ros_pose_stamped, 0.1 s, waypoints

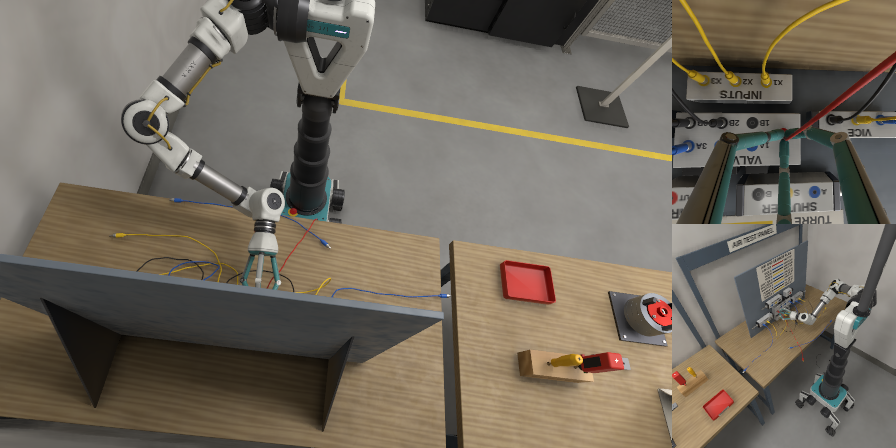R 679 -76 943, 96 7 -28, 7 88 48, 3, tips 0 -5 199, 6 4 196, -9 5 197. Base. Camera 911 23 1964, -45 7 -89, -10 99 13
pose: {position: {x: 0.6793, y: -0.0763, z: 0.9433}, orientation: {x: 0.177, y: 0.780, z: 0.176, w: 0.574}}
gripper: {position: 0.0026}
thumb: {thumb_x: 0.0000, thumb_y: -0.0055, thumb_z: 0.1991}
index: {index_x: 0.0063, index_y: 0.0039, index_z: 0.1964}
middle: {middle_x: -0.0086, middle_y: 0.0055, middle_z: 0.1966}
base: {forward: 0.0000, left: 0.0000, turn_left: 0.000}

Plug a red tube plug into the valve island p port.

pose: {position: {x: 0.6782, y: -0.0762, z: 0.9437}, orientation: {x: 0.177, y: 0.780, z: 0.177, w: 0.574}}
gripper: {position: 0.0206}
thumb: {thumb_x: 0.0000, thumb_y: -0.0210, thumb_z: 0.1991}
index: {index_x: 0.0173, index_y: 0.0099, index_z: 0.1999}
middle: {middle_x: -0.0166, middle_y: 0.0095, middle_z: 0.2001}
base: {forward: 0.0001, left: 0.0000, turn_left: 0.001}
